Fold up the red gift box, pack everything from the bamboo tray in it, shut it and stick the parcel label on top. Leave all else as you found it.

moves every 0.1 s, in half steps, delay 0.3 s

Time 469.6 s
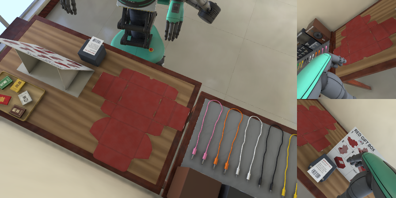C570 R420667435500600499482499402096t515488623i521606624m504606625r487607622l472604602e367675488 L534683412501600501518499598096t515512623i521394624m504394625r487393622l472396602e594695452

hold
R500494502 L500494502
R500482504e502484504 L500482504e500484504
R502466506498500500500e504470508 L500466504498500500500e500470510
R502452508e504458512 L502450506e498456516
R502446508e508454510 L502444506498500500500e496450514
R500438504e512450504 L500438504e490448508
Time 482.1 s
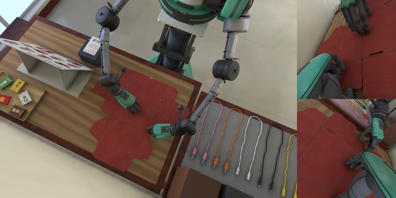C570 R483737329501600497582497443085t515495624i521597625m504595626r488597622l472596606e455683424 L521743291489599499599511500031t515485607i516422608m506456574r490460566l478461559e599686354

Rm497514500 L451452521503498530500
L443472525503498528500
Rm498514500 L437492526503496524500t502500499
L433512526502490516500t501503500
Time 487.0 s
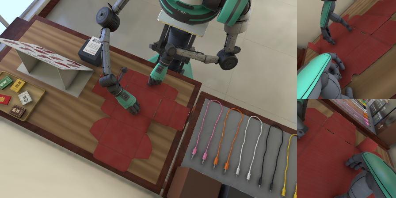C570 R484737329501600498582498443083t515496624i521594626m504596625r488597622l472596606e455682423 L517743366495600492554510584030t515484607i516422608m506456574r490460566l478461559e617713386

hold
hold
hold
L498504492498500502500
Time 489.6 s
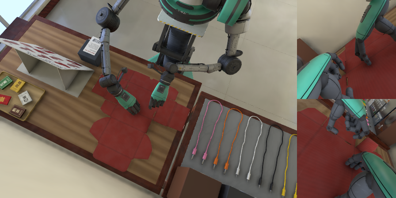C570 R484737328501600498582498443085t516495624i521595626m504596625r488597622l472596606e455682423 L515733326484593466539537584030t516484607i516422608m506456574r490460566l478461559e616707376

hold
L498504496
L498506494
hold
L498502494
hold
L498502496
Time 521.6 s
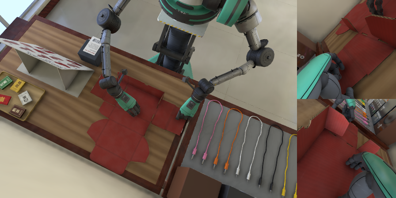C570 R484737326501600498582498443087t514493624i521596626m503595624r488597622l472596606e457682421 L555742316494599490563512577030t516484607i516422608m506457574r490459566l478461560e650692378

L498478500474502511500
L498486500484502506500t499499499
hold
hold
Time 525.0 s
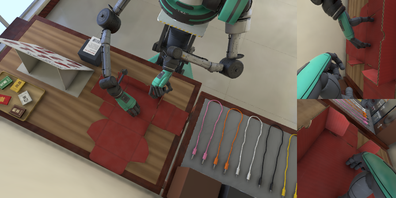C570 R484737326501600498582498443087t514493624i520597626m503595624r488597622l472596606e457682421 L526709329528575440588505548029t516484607i516422608m506457574r490459566l478461559e613700366

L556518493519484530500
L556520491519484530500
L556524487521484527500
L554532483523486525500
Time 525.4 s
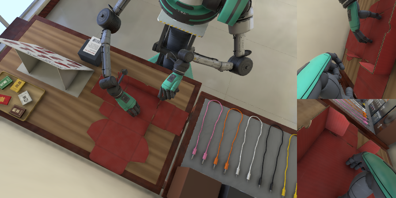C570 R484737326501600498582498443087t514493624i520597626m503595624r488597622l472596606e457682421 L536713329517586452580516558029t516484607i516422608m506457574r490459566l478461559e626700370

L549546475527488519500
L545560465530490513500
L539572457532494509500
L535576455532496507500
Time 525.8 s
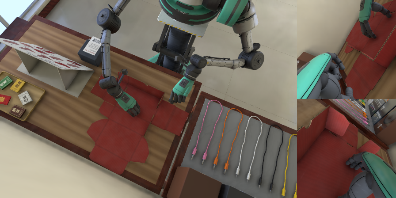C570 R484737326501600498582498443087t514493624i520597626m503595624r488597622l472596606e457682421 L547718327504594467570521568029t516484607i516422608m506457574r490459566l478461559e641698377

L529576461528498505500
L521572469522498503500
L511566480514498502500
L504558486508498502500
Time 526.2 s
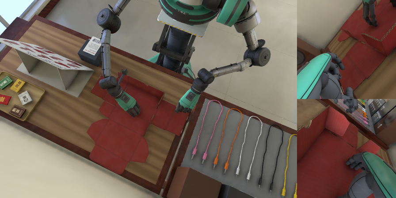C570 R484737326501600498582498443087t514493624i520597626m503595624r488597622l472596606e457682421 L554732321499599488566510575029t516484607i516422608m506457574r490459566l478461559e647695380

L502538492
hold
hold
R500530502 L500512494
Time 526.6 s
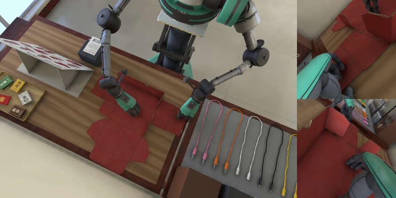C570 R484737326501600498582498443087t514493624i520597626m503595624r488597622l472596606e457682421 L557743318498600497565504576029t516484607i516422608m506457574r490459566l478461559e647696380

R500530500 L498510490t501501500
L496510486i500499500
L494510482
L491510480
R500530502 L491510480i500499501
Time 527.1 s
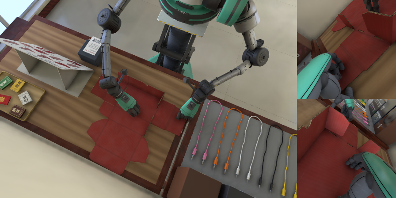C570 R484737326501600498582498443087t514493624i521597626m503595624r488597622l472596606e457682420 L556743317497600497565505576029t516484607i516423607m506457574r490459566l478461559e646696380

L496506486
L496502488496500502500t499499500
L498498492490500504500
L498492494486500506500t498499500
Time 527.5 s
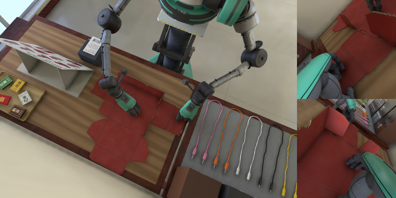C570 R484737326501600498582498443087t515493624i521596626m503595624r488597622l472596606e457682420 L555743315497600497564504576031t517485607i516422607m506457574r490459566l478461559e644697379

L498484496478502511500e525494519
L498480498472502515500t498498499i500501499e529494527
L498478500468502517500
L498478500468502519500t498497499
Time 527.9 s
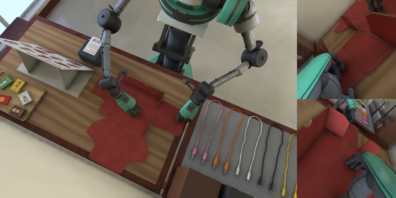C570 R484737325501600498582498443087t515493624i521596626m503595624r488597622l472596606e457682420 L555742314495600492564509576031t517485608i516422608m506457574r490459566l478461559e645697380

L498480500468502519500
L498480500468502519500
L498480500466502519500t499497498
L498480500466504519500
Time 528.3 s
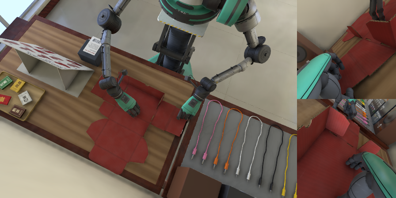C570 R484737325501600498582498443087t515493624i520596626m503595624r488597622l472596606e457682420 L555738314484595473563531571030t516485608i516422607m506457574r490459566l478461559e651697387

L496480502466504517500
L496480502466504515500t500499499
L494478504468504513500
L492472504470506509500t501501500
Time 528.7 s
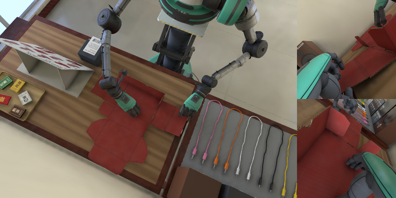C570 R484737325501600498582498442087t516493624i520597626m503595624r488597622l472596606e457682420 L554734314472584454559553561028t515483607i516422607m506457574r490459566l478461559e652701399

L480462507476506497500
L468452507482508482500t501501500
L456446509487508474500
L452448511491508470500
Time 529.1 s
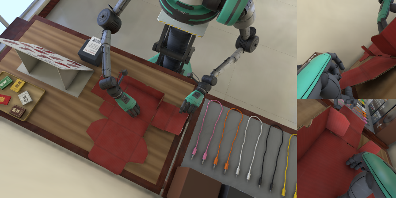C570 R484737325501600498582498442087t516493624i520597626m503595624r488597622l472596606e457682420 L553728315463569438555570545028t515482606i516422607m506457574r490459566l478461559e647708411

L448454513495506468500
L446460515497504464500
L444468517499500462500
L442472519501500462500
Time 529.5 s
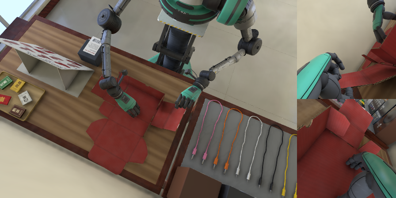C570 R484737325501600498582498442087t516493624i520597626m503595624r488597622l472596606e457682420 L548720317468567433566566536029t516484607i516422607m506457574r490459566l478461559e649705402

L441478524501500462500
L439482526501498460500t500501500e412514440
L439488528501498460500e399516449
L441490526501498462500e397514459
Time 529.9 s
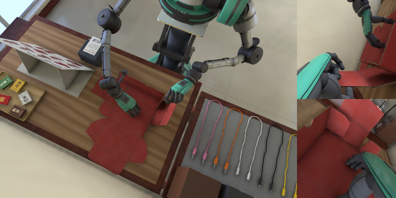C570 R484737325501600498582498442087t516493624i520597626m503595624r488597622l472596606e457682420 L539712321484572432580549534029t516484607i516422607m506457574r490459566l478461559e643703387

L460496517501498476500e429508476
Le470502491
L498502498500500498500
hold
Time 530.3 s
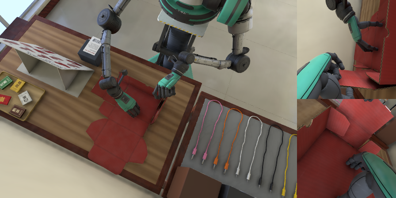C570 R484737325501600498582498442087t516493624i520597626m503595624r488597622l472596606e457682420 L528709326505573432590526534030t516484607i516422607m506457574r490459566l478461559e624706377

hold
L530510483508496512500
L561518470515492522500t500499499
L577520470519492524500
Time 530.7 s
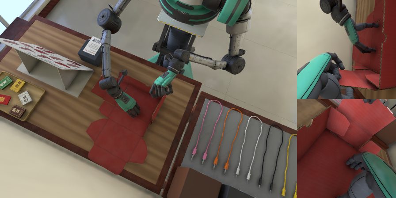C570 R483737325501600498582498442087t516493624i520597626m503595624r488597622l472596606e457682420 L525708328511572432592519535030t516484607i516422607m506457574r490459566l478461559e620706375

L566514480519494520500
L546502491520498513500
L526492497522504509500t500501500
L508476502524514507500
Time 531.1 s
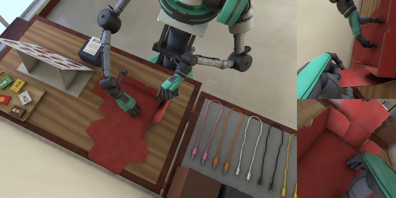C570 R483737325500600498582498442087t516494624i520597626m503595624r488597622l472596606e457682420 L534711324505578438588526540029t516483607i516422607m506457574r490459566l478461559e632704379

L494466500524522507500
L484462494524528505500
L476464487522530503500
L467472477522532501500
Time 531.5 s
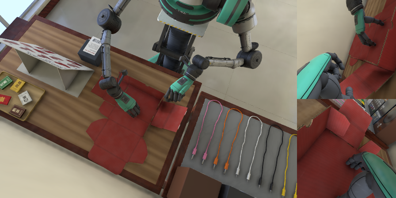C570 R483737325501600498582498442087t516494624i520597626m503595624r488597622l472596606e457682420 L540709325496587450587528541029t516484607i516422607m506457574r490459566l478461559e641700379

L461482465520534497500
L455494453518534492500
L449500445516536490500
L444506441514536488500
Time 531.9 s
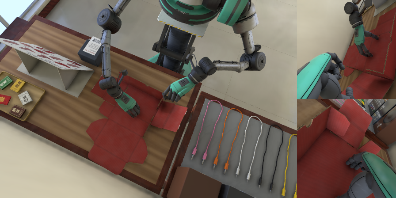C570 R483737325501600498582498442087t516494624i520597626m503595624r488597622l472596606e457682420 L536702324486593465593525528029t516484607i516422607m506457574r490459566l478461559e639694371

L444508439512536486500
L444510437512536486500
L444514437510536486500
L442520435508536486500
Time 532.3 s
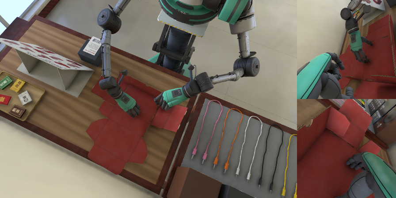C570 R483737325501600498582498442087t516494624i520597626m503595624r488597622l472596606e457682420 L527701315485597480598516507029t516484607i516422607m506457574r490459566l478461559e625689360

L446526437504534488500
L459524451502524490500
L475518469500514494500
L485514478500508496500
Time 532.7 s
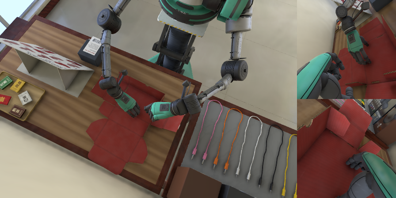C570 R483737325501600498582498442087t516494624i520597626m503595624r488597622l472596606e457682420 L516704303491599490598507482029t516484607i516422607m506457574r490459566l478461559e604681351

L487514480500508498500
L485514480498508496500
L485512480498508496500
L483512476500508496500
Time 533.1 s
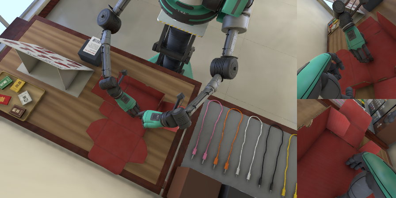C570 R483737325501600498582498442087t516494624i520597626m503595624r488597622l472596606e457682420 L510707296495600492595503470029t516484607i516422607m506457574r490459566l478461559e589672349

L481512476500508498500
L486510486500508498500e419416522
Le446442517
L498504498500502498500
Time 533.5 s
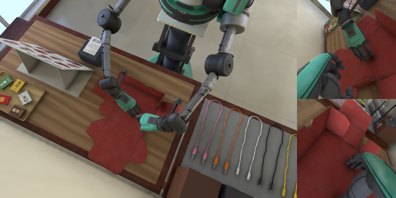C570 R483737325501600498582498442087t516494624i520597626m503595624r488597622l472596606e457682420 L508709293496600492593501464029t516484607i516422607m506457574r490459566l478461559e580665350

L502506494
hold
hold
hold
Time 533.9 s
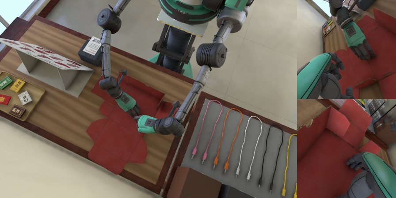C570 R483737325501600498582498442087t516494624i520597626m503595624r488597622l472596606e457682420 L506710291496600492592500461029t516484607i516422607m506457574r490459566l478461559e569653353

Li500499501
Lt501503506i500495508m500500507r500501502
Lt502510513i501486515m499496524r500504515l502503508
Lt498520516i502474514m498471545r498485543l500497531
Lt496523511i504478508m498448542r497447553l496470547
Lt498517504i505489502m499448525r498432537l492441536
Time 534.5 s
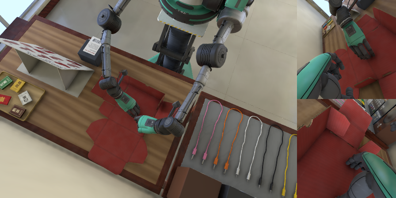C570 R483737325501600498582498442087t516494624i520597626m503595624r488597622l472596606e457682420 L506710291497600492592500461031t516484608i516421610m506457576r490460567l478461560e569654353

Lt501509499l492443514
Lt501504499i501500500m500483499l497467497
Lm500491500r500493498l500487495
Lm500494500l501493496
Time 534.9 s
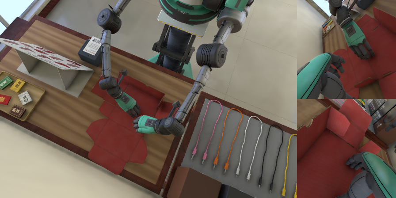C570 R483737325501600498582498442087t516494624i520597626m503595624r488597622l472596606e457682420 L506710291497600492592500461084t514506624i519394624m504420624r487431620l477448602e569654353

Ll500494497
L498504496t500491502i500510502m500507500r500505500l500501501e512514498
L500510498498500500500t500485502i500515502m500512500r500511500l500507504e534544487
L502518502496500502500t500484501i500515501m500511500r500513500e552566483
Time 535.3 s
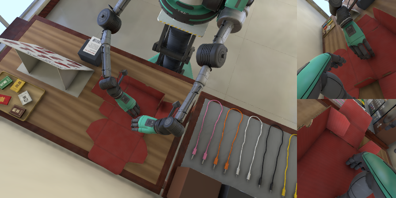C570 R483737325501600498582498442087t516494624i520597626m503595624r488597622l472596606e457682420 L506710291497600492592500461096t515512623i521394624m504394626r488393621l472399604e569654353

L504518504496500502500t500489500i500510500m500511500r500512500l500509504e550558489
L504520506496500502500t500491500i500509500m500512500r500513500l500510503e538542493
L502518506496500502500t500489500i500510500m500512500r500513500l500510502e530534495
L502520506496500502500t500488500i500510500m500512500r500512500l500511501e526530497
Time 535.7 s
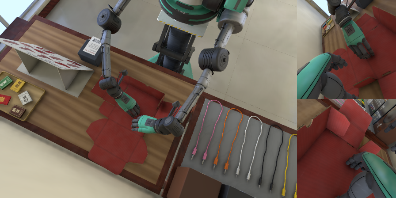C570 R483737325501600498582498442087t516494624i520597626m503595624r488597622l472596606e457682420 L506711291497600491592499461082t515501625i521406626m504403626r488401621l472401605e575661351

L502518504496502502500t500490500i500511500m500512500r500512500l500512500e524526499
L502518504t500491500i500512500m500512500r500512500l500512500
L502520504498500502500t500491500i500512500m500512500r500512500l500512500
L500522502498500502500t500491500i500507500m500506500r500505500l500505500
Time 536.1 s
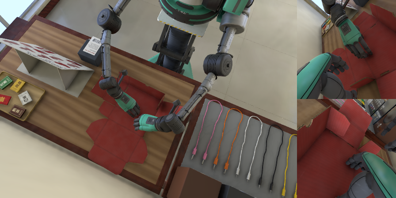C570 R483737325501600498582498442087t516494624i520597626m503595624r488597622l472596606e457682420 L507714293495599487592499461052t515486625i521420626m504418626r488419621l472415609e582668350

L500528500498500502500t500496500m500505500r500504500l500505500
L500530500t500499499i500502499m500502499
L500534500t500498500i500501500
L500534498
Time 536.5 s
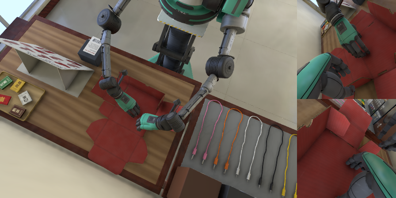C570 R483737325501600498582498442087t516494624i520597626m503595624r488597622l472596606e457682420 L508718294494599485592499460027t515475625i521434626m504432626r488432621l472430609e585672350

L500536496500500500500
L500536496
L498536498m500500501
L498530498
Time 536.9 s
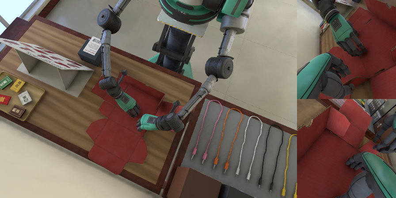C570 R483737325501600498582498442087t516494624i520597626m503595624r488597622l472596606e457682420 L508724295494599484592500460023t515472625i520435626m504435625r488434621l472432609e585675351

hold
hold
hold
Lt500493500i501507500m500506500r500505500l501505500
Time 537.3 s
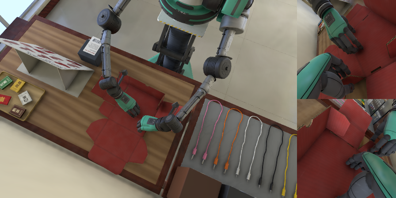C570 R483737325501600498582498442087t516494624i520597626m503595624r488597622l472596606e457682420 L508729295493599484592500460022t515472625i520435626m504434625r488434621l472432609e584676352

hold
Lt500493499i500507499m500506499r500505500l500505500
Lt500494499i500507499m500506499r500505500l500505500
Lt500494500i500506500m500506500r500505500l500505500
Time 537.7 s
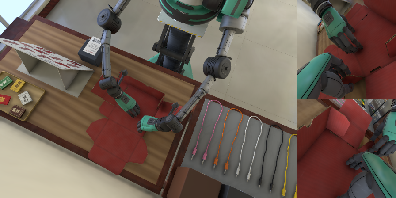C570 R483737325501600498582498442087t516494624i520597626m503595624r488597622l472596606e457682420 L508730295493599484592500460016t515469625i521438626m504437626r488436622l472435609e584677352

Lt500496500i500505500r500505500l500505500
Lt500496500i500504500m500505500r500505500l500505500
Lt500495498i499503499m500501499r500508500l500508500
L498504496t501485494i499507497m500503498r500506499
